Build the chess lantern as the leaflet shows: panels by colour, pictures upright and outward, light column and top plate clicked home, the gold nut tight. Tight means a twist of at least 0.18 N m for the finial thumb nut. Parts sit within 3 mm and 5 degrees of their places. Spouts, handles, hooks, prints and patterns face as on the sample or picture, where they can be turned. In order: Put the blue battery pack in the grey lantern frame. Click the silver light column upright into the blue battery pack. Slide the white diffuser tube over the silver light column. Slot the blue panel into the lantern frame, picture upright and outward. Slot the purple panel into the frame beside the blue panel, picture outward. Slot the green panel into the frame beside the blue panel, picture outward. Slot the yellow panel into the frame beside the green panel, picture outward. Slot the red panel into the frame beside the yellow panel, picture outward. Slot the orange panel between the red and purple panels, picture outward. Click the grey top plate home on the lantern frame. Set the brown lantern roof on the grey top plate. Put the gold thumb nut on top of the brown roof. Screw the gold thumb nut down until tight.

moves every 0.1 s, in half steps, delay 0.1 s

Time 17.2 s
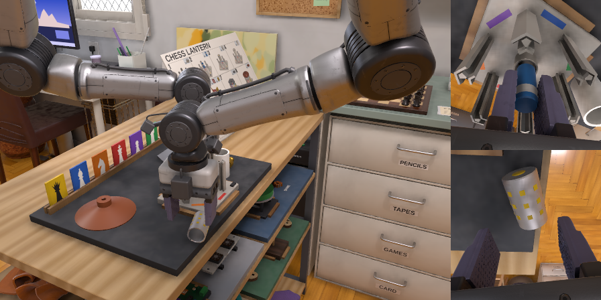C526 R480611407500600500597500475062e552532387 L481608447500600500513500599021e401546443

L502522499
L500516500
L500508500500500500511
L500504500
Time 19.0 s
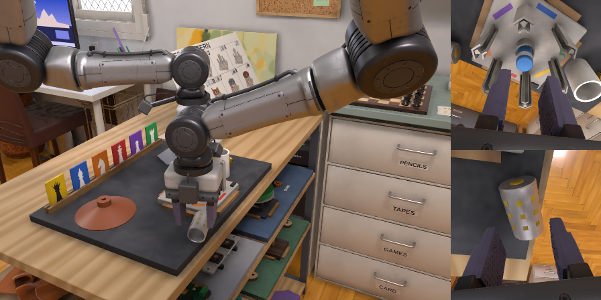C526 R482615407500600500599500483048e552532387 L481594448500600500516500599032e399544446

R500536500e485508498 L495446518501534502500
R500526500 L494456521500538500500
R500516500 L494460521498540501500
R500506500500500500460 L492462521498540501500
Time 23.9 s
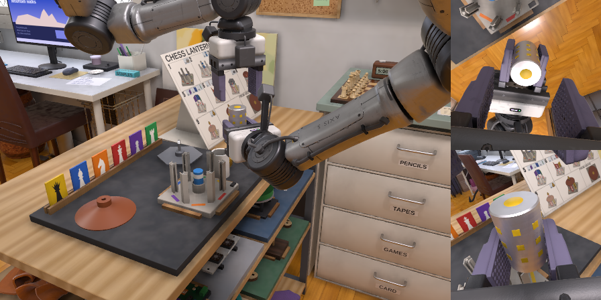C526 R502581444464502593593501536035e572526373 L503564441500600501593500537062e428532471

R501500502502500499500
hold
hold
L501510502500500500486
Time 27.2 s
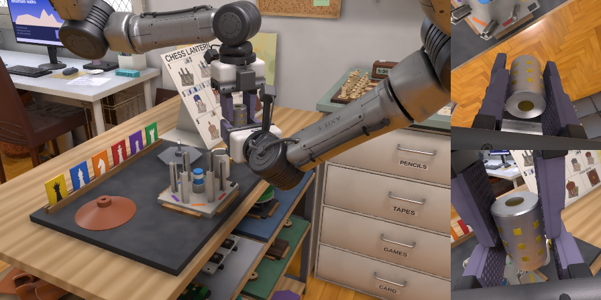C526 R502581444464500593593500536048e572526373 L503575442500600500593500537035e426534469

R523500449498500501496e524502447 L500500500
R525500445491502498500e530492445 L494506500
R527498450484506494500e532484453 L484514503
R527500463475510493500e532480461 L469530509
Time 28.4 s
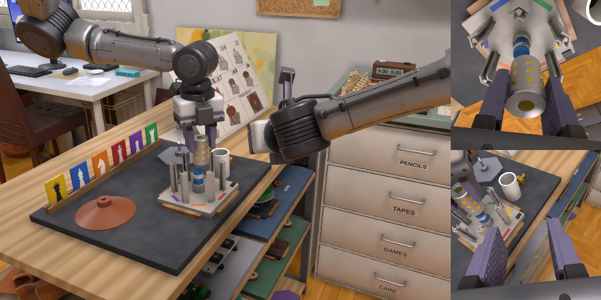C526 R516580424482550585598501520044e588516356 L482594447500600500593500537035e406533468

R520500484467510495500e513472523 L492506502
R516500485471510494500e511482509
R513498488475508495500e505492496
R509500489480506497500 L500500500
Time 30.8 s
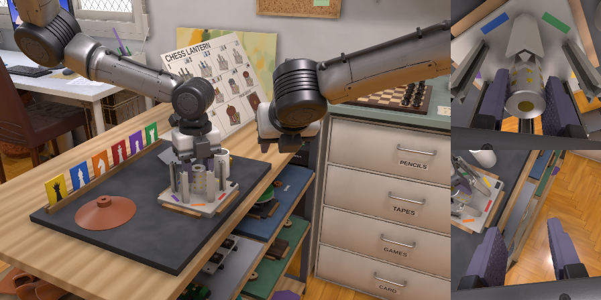C526 R521580420494574567600500509044e591509360 L481613447500600500593500537036e406537463

L497526497
hold
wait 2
L497516497
L498510499
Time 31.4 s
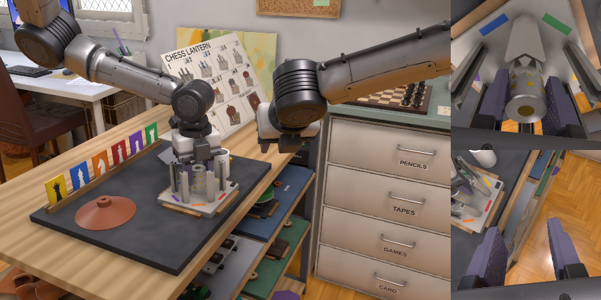C526 R521580420494574567600500509044e591509360 L481614447500600500593500537035e407537463

L499508498
L499504498500500500510
L499504498500500500509
hold
hold
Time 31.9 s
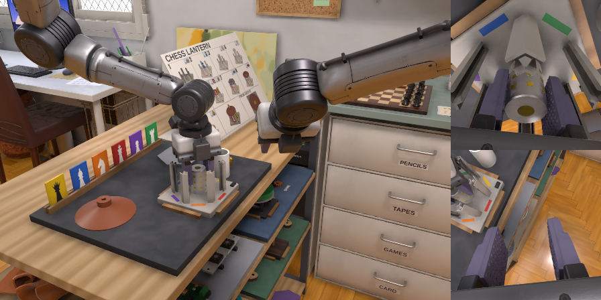C526 R521580420494574567600500509044e591509360 L481614447500600500593500537035e407537463

hold
hold
R500500500 L501498502
L500490500
L500480500
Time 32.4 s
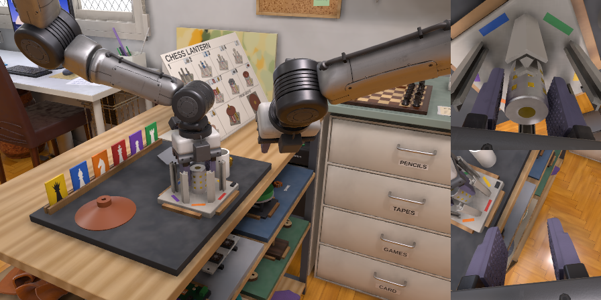C526 R521580420494574567600500509044e591509360 L481614447500600500593500537044e407537463

L499460502
L501442502
L501428502
L501428502500500500526
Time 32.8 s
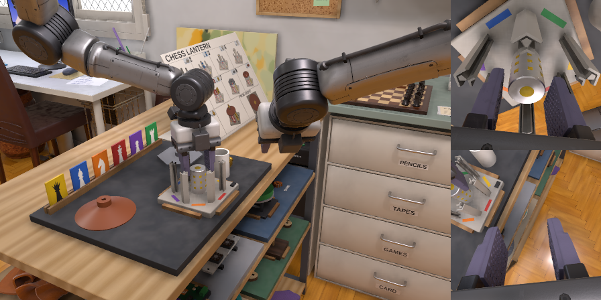C526 R521580420494574567600500509044e591509360 L481604447500600500593500537044e404534466

L506438513
L514456525
L522478548
L529496562
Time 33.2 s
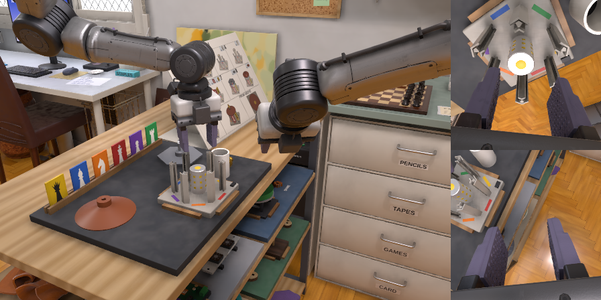C526 R521580420494574567600500509044e591509360 L482593450501600500593499537056e404532470

L535510577
L537520577
L529530562
L522534548
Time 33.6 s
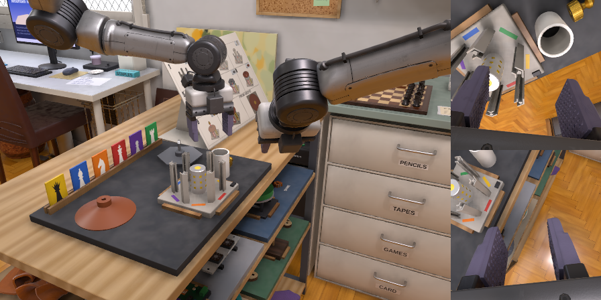C526 R521580420494574567600500509044e591509360 L490595466500600500593500537070e411529474

L515532529
L510526518
L504516507
L499510502
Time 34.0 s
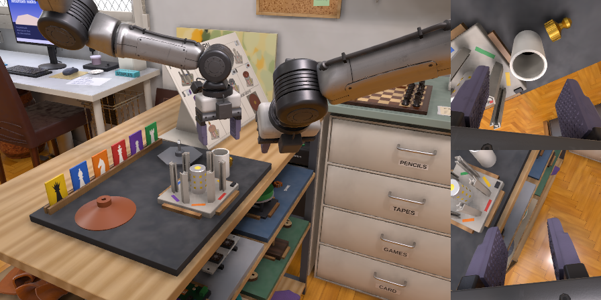C526 R521580420494574567600500509044e591509360 L493601471500600500593500537070e415530474

hold
L500502500
hold
hold
L500508500500500500486
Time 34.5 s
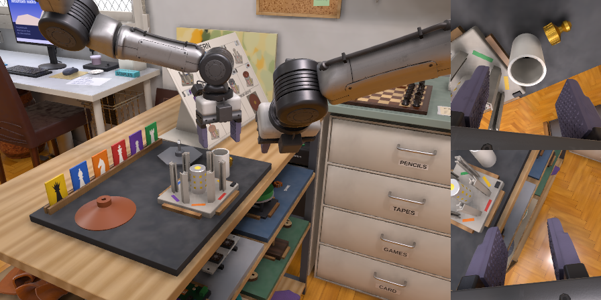C526 R521580420494574567600500509044e591509360 L493602472500600500593500537070e415530473

L501516502
L500528500
L502536499
L502536499
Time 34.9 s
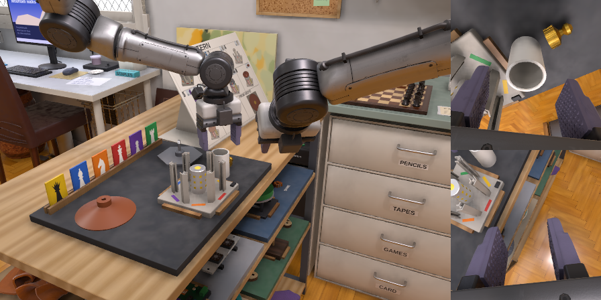C526 R521580420494574567600500509044e591509360 L493605472500600500593500537069e416531472

L500528500501500502500
L498518501
L500510500
hold
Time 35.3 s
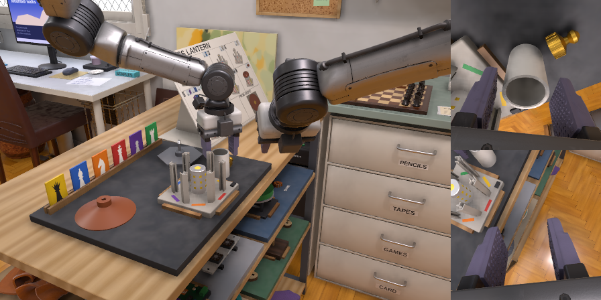C526 R521580420494574567600500509044e591509360 L493611472500600500593500537056e418533470

hold
L500500500500500500484
hold
hold
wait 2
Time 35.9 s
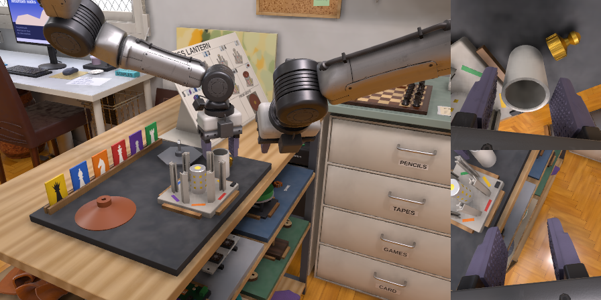C526 R521580420494574567600500509044e591509360 L493612472500600500593500537055e418533470

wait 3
L500500500500500500495
hold
hold
L500492500
L500480500
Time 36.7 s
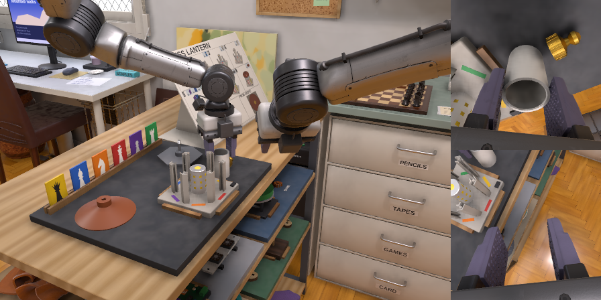C526 R521580420494574567600500509044e591509360 L493612472500600500593500537043e418533470

L500458500500502500500
L499436498
L496418495500504500500
L495408489500506500500
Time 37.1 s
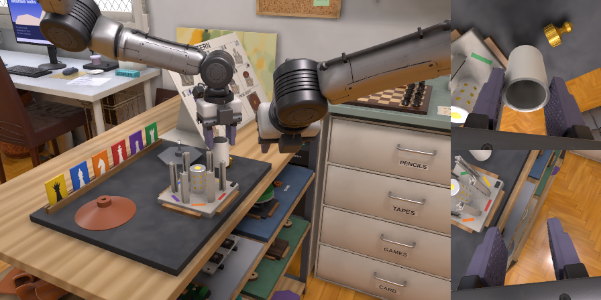C526 R521580420494574567600500509044e591509360 L493602472500600500593500536043e416531473

L492408486498508501500
L492416481498512501500
L488438474500516500500
L483462463500522500500
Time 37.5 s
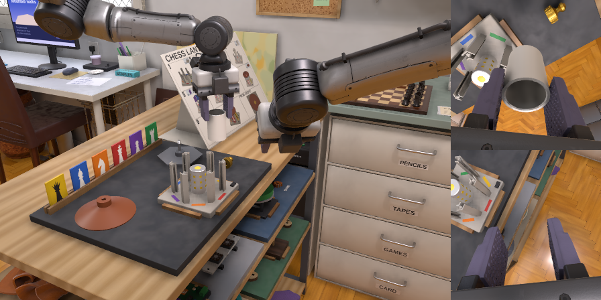C526 R521580420494574567600500509044e591509360 L491583468500600500596500529043e411525478

L478488452498528501500
L476508447498532501500
L473522443500534500500
L473528445500532500500
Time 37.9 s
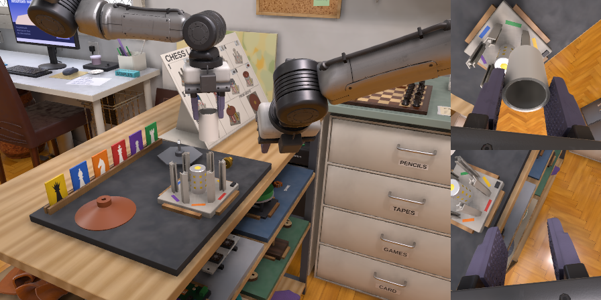C526 R521580420494574567600500509044e591509360 L486582457500600500600500505043e408525478

L478530452500528500500
L482530461500524500500
L487528470500518500500
L492522479500512500500
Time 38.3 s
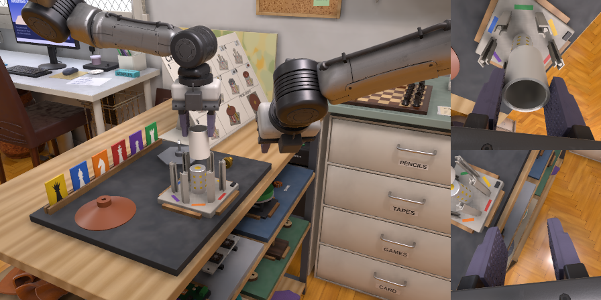C526 R521580420494574567600500509044e591509360 L482588449500600500599500489043e406526476

L497514490
L499508496
hold
hold
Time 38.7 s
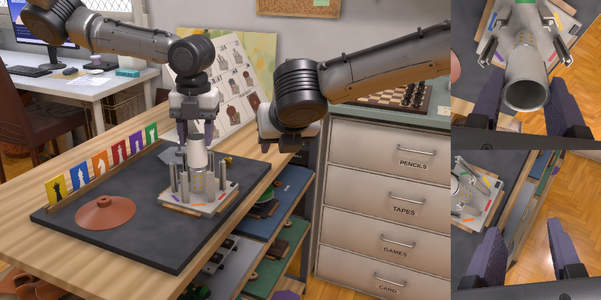C526 R521580420494574567600500509044e591509360 L481591447500600500599500485043e406527475

hold
L499506502
L499512502
L498516501
L500518500
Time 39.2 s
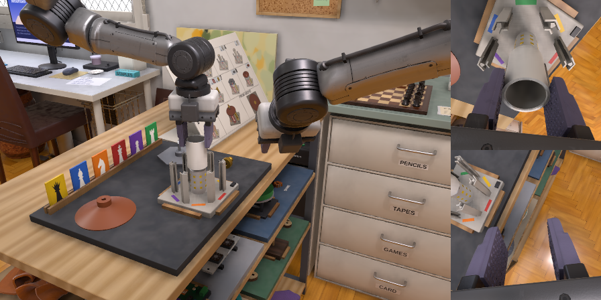C526 R521580420494574567600500509044e591509360 L481592447500600500599500485043e406528475

L500528500
L500538500
L499546498
L500548500502500499500
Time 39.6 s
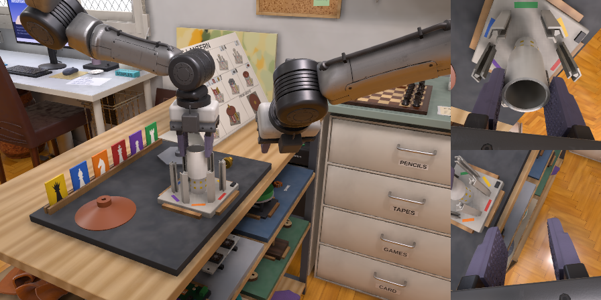C526 R521580420494574567600500509044e591509360 L481599447500600500599500485043e407529473

L500544500
L500534500
L500520500
L500508500500502500510
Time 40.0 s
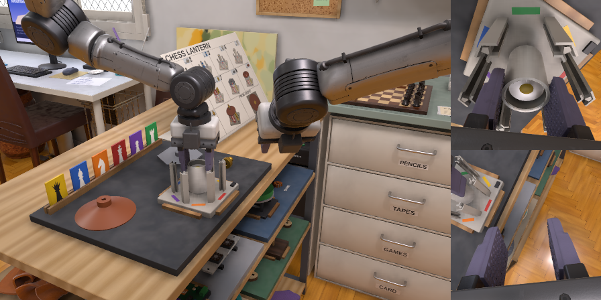C526 R521580420494574567600500509044e591509360 L481607447500600501599500485043e408532470

L500502500500500500508
hold
hold
L500500500
